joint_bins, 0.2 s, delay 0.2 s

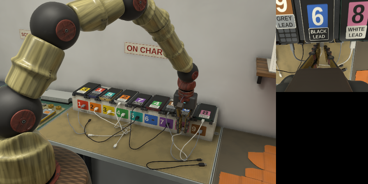R joints 36 33 33 71 6 36 -32, 602 -387 63, 12 -1 -99, -15 -99 -1, 15. Torso joints 268. Base. Camera -448 -409 682, 89 20 -40, 23 -97 3

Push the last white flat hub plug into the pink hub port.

127 133 126 122 129 129 129 0 128 128 128 128
